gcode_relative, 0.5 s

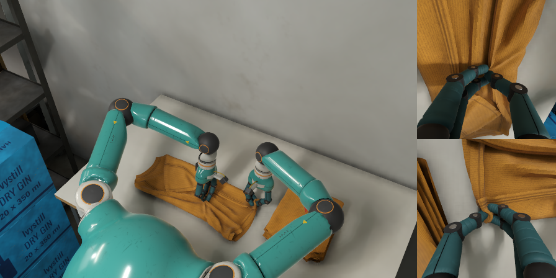R 513 -56 28, -9 9 -99, -1 100 9, 0, tips 0 -5 145, 12 10 147, -12 12 145. L 428 104 28, -16 0 -99, -99 0 16, 0, tips 0 5 146, 12 -5 147, -12 0 147. Camera -362 -589 1327, 55 46 -70, 60 -80 -5

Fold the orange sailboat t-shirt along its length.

T2 G91 G1 X5.6 Y0.4 Z0.0 A0.0 B-1.0 C0.0 S27.2
T2 M100 (thumb) 0.0 41.9 16.4
T2 M100 (index) 0.0 -37.2 10.6
T2 M100 (middle) 0.0 -39.4 11.2
